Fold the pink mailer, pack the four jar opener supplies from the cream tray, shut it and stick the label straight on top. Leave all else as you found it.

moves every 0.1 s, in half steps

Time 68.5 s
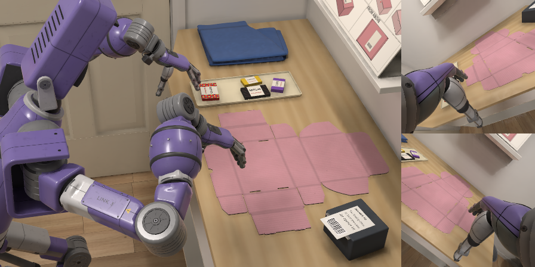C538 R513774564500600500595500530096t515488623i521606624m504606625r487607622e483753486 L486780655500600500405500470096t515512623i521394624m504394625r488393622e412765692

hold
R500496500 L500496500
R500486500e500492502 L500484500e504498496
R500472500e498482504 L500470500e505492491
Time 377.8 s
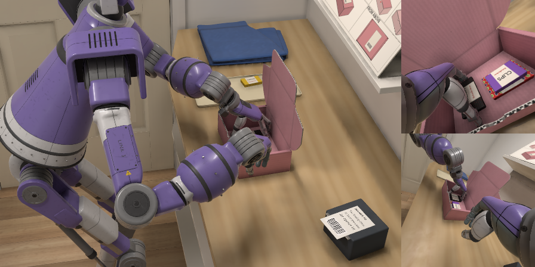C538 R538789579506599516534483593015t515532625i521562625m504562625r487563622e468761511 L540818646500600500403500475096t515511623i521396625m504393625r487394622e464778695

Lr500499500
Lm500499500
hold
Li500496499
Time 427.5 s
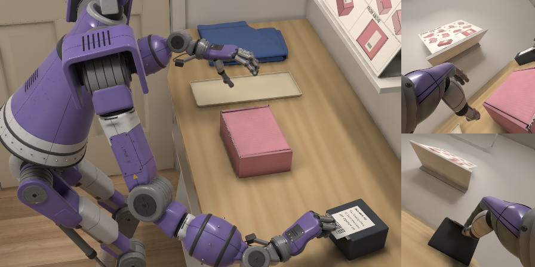C538 R584803537581544538540410519000t515537625i516554626m506543574r490540566e474780538 L535780673561577481427564523078t515500624i521407625m504407625r487406622e420786688

Rt500502499i501496499
Rt500505498i501492497m500500499r500500499
Rt501506498i501492498m500500497r500500497
Ri501492497
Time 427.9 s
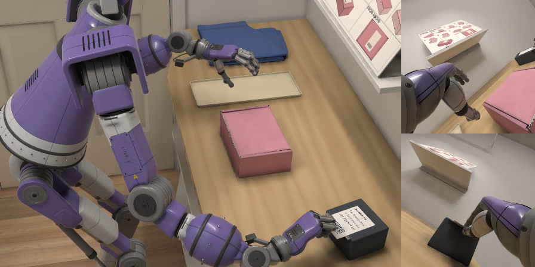C538 R584802537582544538540410518000t515539624i516553626m506544573r490540565e474780538 L535780673561577481427564523078t515500624i521407625m504407625r487406622e420786688

R498500500m500500497r500500497
R494494499m500500497r500500497
R489486495
R483478492m500500497r500501498
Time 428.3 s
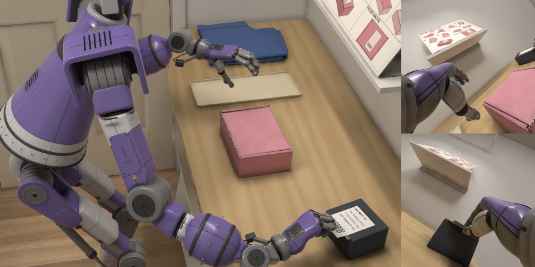C538 R584801537581544538540410519000t515539624i517552626m506544569r490540561e472780537 L535780673561577481427564523078t515500624i521407625m504407625r487406622e420786688

R479468488
R479460490502500498500
R475454493502500496500
R466450498505500489500e460510503
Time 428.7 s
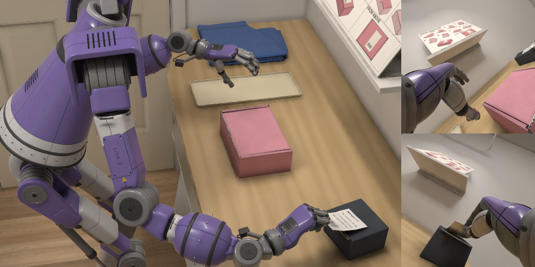C538 R579794535582543538539410518000t515540624i517551625m506544567r490541560e464780534 L535780673561577480427564523078t515500624i521407625m504407625r487406622e420786688

R457448507508500483500i501494498m500501499r500501499e458518517
R449458528510500481500e453524531
R445468547508500481500e449526544
R451480566506500483500
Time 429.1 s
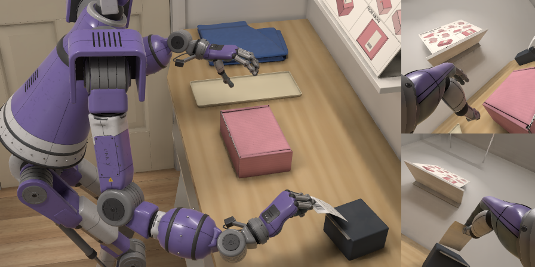C538 R568783540587530540528405513000t515540624i517551625m506545566r490542559e454785539 L535780673561577481427564523078t515500624i521407625m504407625r487406622e420786688

R459490585507502487500
R471496598505504491500e457520561
R481500599502504496500e460510539
R491500561e473496495
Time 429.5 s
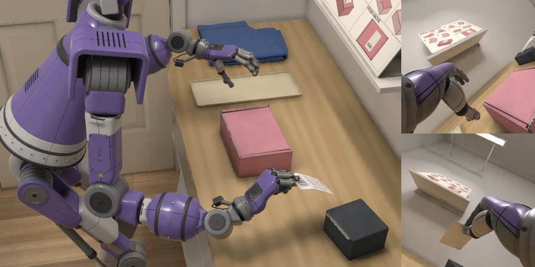C538 R562782559589524538522403509000t515540624i517551625m506545566r490542559e444789551 L535780673561577481427564523078t515500624i521407625m504407625r487406622e420786688

R497500523e485486459
Re496482444
Re498480444
Re500480448
